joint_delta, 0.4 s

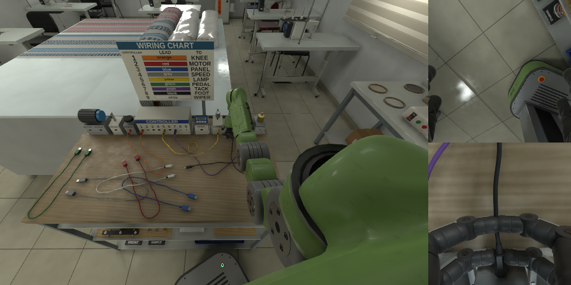R joints 25 31 31 37 137 124 53, 586 -434 28, 0 0 -100, 53 85 0, 0, tips 18 -6 129, 18 4 129, -18 11 128, -18 -12 129. L joints 54 -21 62 72 60 -149 119, 298 500 26, 0 0 -100, 38 -93 0, 126, tips 18 74 147, 18 -74 147, -18 -74 147, -18 74 147. Torso joints 716. Base. Head -30 50. Camera 96 -37 709, 56 -32 -76, -50 -87 0

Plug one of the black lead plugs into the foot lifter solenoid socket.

R500508495495502496501501t500515489i500478482m500477485r500524484 L498500501499499500502500
